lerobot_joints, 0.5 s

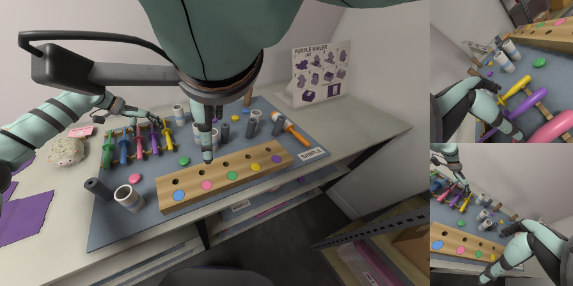R joints 140 44 -72 117 -120 119 -114, 353 19 1145, -3 -1 -100, 100 -4 -3, 81, tips 13 -10 103, 18 89 104, 3 90 105. L joints 68 66 -45 73 136 -83 -23, 599 293 916, -5 -8 -100, -46 89 -5, 81, tips 13 10 103, 18 -89 104, 3 -90 105. Torso joints 185. Base. Head 3 36. Camera 185 5 1302, 68 4 -74, 4 -100 -1
{"right_j1.pos": 139.7, "right_j2.pos": 44.1, "right_j3.pos": -71.6, "right_j4.pos": 117.1, "right_j5.pos": -120.0, "right_j6.pos": 118.8, "right_j7.pos": -114.2, "right_grip.pos": 100, "right_thumb_x.pos": 12.6, "right_thumb_y.pos": -10.3, "right_thumb_z.pos": 103.3, "right_index_x.pos": 17.8, "right_index_y.pos": 89.0, "right_index_z.pos": 104.3, "right_middle_x.pos": 3.4, "right_middle_y.pos": 89.6, "right_middle_z.pos": 105.3, "left_j1.pos": 68.1, "left_j2.pos": 66.5, "left_j3.pos": -45.3, "left_j4.pos": 72.7, "left_j5.pos": 135.9, "left_j6.pos": -83.1, "left_j7.pos": -23.0, "left_grip.pos": 100, "left_thumb_x.pos": 12.7, "left_thumb_y.pos": 10.3, "left_thumb_z.pos": 103.3, "left_index_x.pos": 17.8, "left_index_y.pos": -89.0, "left_index_z.pos": 104.3, "left_middle_x.pos": 3.5, "left_middle_y.pos": -89.5, "left_middle_z.pos": 105.3, "t1.pos": 185.2, "forward.pos": 0.0, "left.pos": 0.0, "turn_left.pos": 0.0, "pan.pos": 2.6, "tilt.pos": 35.8}

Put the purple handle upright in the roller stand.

{"right_j1.pos": 139.7, "right_j2.pos": 44.1, "right_j3.pos": -71.6, "right_j4.pos": 117.0, "right_j5.pos": -120.0, "right_j6.pos": 118.8, "right_j7.pos": -114.3, "right_grip.pos": 100, "right_thumb_x.pos": 12.6, "right_thumb_y.pos": -10.3, "right_thumb_z.pos": 103.3, "right_index_x.pos": 17.8, "right_index_y.pos": 89.0, "right_index_z.pos": 104.3, "right_middle_x.pos": 3.4, "right_middle_y.pos": 89.6, "right_middle_z.pos": 105.3, "left_j1.pos": 74.1, "left_j2.pos": 65.9, "left_j3.pos": -53.2, "left_j4.pos": 70.1, "left_j5.pos": 135.4, "left_j6.pos": -81.1, "left_j7.pos": -27.7, "left_grip.pos": 100, "left_thumb_x.pos": 12.7, "left_thumb_y.pos": 10.3, "left_thumb_z.pos": 103.3, "left_index_x.pos": 17.8, "left_index_y.pos": -89.0, "left_index_z.pos": 104.3, "left_middle_x.pos": 3.5, "left_middle_y.pos": -89.5, "left_middle_z.pos": 105.3, "t1.pos": 185.0, "forward.pos": 0.0, "left.pos": 0.0, "turn_left.pos": 0.0, "pan.pos": 2.6, "tilt.pos": 35.6}
